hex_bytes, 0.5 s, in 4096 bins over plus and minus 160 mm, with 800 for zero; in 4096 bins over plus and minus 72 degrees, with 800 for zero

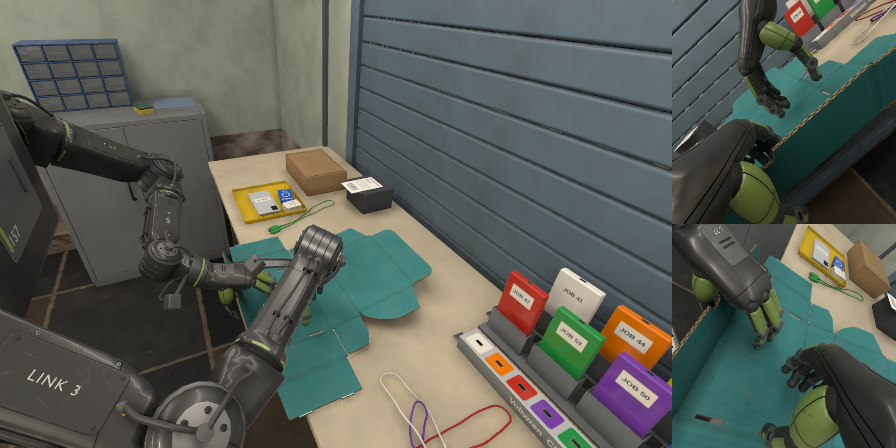R -57 546 517, 1 99 -14, -23 13 96, 59, tips 15 13 124, 21 93 125, 4 80 126, -12 81 122, -27 83 109. L -168 589 561, 32 94 9, -91 33 -25, 64, tips 15 -7 125, 21 -87 125, 4 -87 124, -12 -87 122, -27 -89 109. Base. Camera 592, 1 55 84, 100 -2 0

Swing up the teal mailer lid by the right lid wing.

65E6535B5780915BDF72D8008008007FC78E8008018057F480080080080080080080080080080080080054D800800800800800800800800800800800800800800800800800800
